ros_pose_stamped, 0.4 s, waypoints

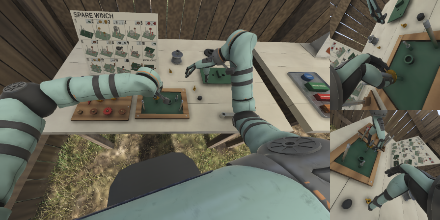R 468 -295 117, 0 0 -100, 58 82 0, 81, tips 13 -10 103, 18 89 104, 3 90 105. L 455 -89 70, 6 11 -99, -81 58 1, 19, tips 14 -24 103, 20 -56 105, 5 -56 105. Base. Camera 129 -22 499, 47 -17 -87, -28 -96 4
right_pose: {position: {x: 0.4684, y: -0.2952, z: 0.1173}, orientation: {x: 0.302, y: 0.953, z: 0.001, w: 0.002}}
right_gripper: {position: 0.0806}
right_thumb: {thumb_x: 0.0126, thumb_y: -0.0103, thumb_z: 0.1033}
right_index: {index_x: 0.0178, index_y: 0.0890, index_z: 0.1043}
right_middle: {middle_x: 0.0034, middle_y: 0.0896, middle_z: 0.1053}
left_pose: {position: {x: 0.4554, y: -0.0891, z: 0.0701}, orientation: {x: -0.456, y: 0.888, z: 0.033, w: 0.053}}
left_gripper: {position: 0.0193}
left_thumb: {thumb_x: 0.0136, thumb_y: -0.0244, thumb_z: 0.1035}
left_index: {index_x: 0.0202, index_y: -0.0565, index_z: 0.1049}
left_middle: {middle_x: 0.0050, middle_y: -0.0561, middle_z: 0.1045}
base: {forward: 0.0000, left: 0.0000, turn_left: 0.000}

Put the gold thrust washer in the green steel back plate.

left_pose: {position: {x: 0.4548, y: -0.0910, z: 0.0341}, orientation: {x: -0.448, y: 0.872, z: 0.091, w: 0.176}}
left_gripper: {position: 0.0152}
left_thumb: {thumb_x: 0.0130, thumb_y: -0.0259, thumb_z: 0.1034}
left_index: {index_x: 0.0197, index_y: -0.0532, index_z: 0.1042}
left_middle: {middle_x: 0.0049, middle_y: -0.0537, middle_z: 0.1042}
base: {forward: 0.0002, left: 0.0003, turn_left: 0.000}
